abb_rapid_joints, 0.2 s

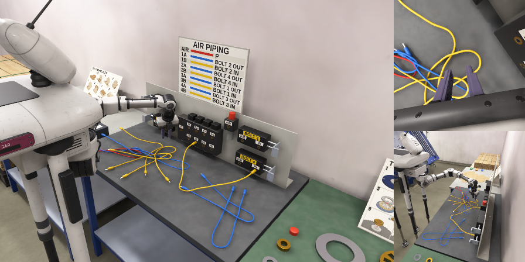R joints -56 99 93 88 -85 -89 -96, 814 161 955, 10 21 -97, 90 -44 -1, 26. Torso joints 649. Base. Camera -150 -853 1705, 69 57 -46, 65 -76 4
MoveAbsJ [-56.0,98.7,92.7,88.3,-85.5,-89.3,-96.1], vmax, fine, tool0;
g_MoveTo 25.6;
Set_torso [648.9];
Set_base [0.0,0.0,0.0];

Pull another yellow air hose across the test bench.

MoveAbsJ [-54.8,97.0,93.6,78.4,-85.5,-88.8,-92.9], vmax, fine, tool0;
Set_torso [650.0];
Set_base [0.2,-0.1,0.0];
